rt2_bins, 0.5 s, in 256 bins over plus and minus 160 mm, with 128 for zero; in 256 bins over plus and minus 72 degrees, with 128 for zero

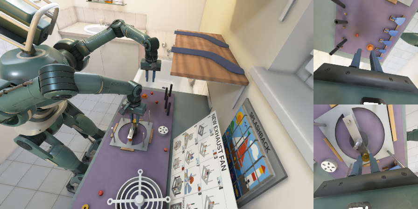R 468 -6 71, 0 0 -100, -99 16 0, 21. L 504 228 189, 0 1 -100, -99 -10 0, 26. Base. Camera 622 -532 675, -6 75 -66, 99 15 7

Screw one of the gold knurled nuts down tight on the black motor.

0 128 128 128 128 128 114 181 128 128 128 128 128 128 195 128 128 128
